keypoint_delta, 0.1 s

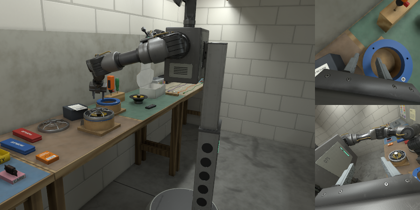R -70 60 1561, -12 25 -96, -93 29 20, 77. L -394 416 1530, -14 86 48, 99 9 13, 50. Base. Camera 531, 1 29 96, 100 -3 0

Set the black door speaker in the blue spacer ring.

R478486510473546515527525510 L509455480481502501485499486 B500500500
